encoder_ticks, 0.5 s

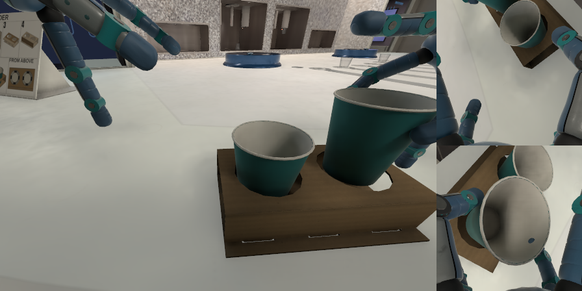R joints 42 75 -41 129 -64 54 -135, 329 -163 1064, -7 76 -64, 100 9 0, 67, tips 0 -41 122, 90 0 114, 0 39 121, -93 0 112. L joints 59 57 -45 133 -90 56 -92, 339 52 1121, 7 -76 -64, -100 -8 -1, 104, tips 0 59 123, 95 0 110, 0 -58 124, -96 0 109. Torso joints 509. Base. Head 0 31. Camera 166 0 1126, 85 0 -52, 0 -100 0
2522,2901,1579,3516,1318,2665,507,67,0,-41,122,90,0,114,0,39,121,-93,0,112,2723,2696,1533,3564,1023,2680,1006,104,0,59,123,95,0,110,0,-58,124,-96,0,109,509,0,0,2048,2049,2406

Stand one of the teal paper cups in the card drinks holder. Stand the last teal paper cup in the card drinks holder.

2476,2874,1551,3499,1267,2645,473,63,0,-39,122,93,0,112,0,37,122,-93,0,112,2722,2696,1532,3564,1022,2679,1005,105,0,60,123,97,0,108,0,-59,124,-96,0,109,510,0,0,2048,2047,2404
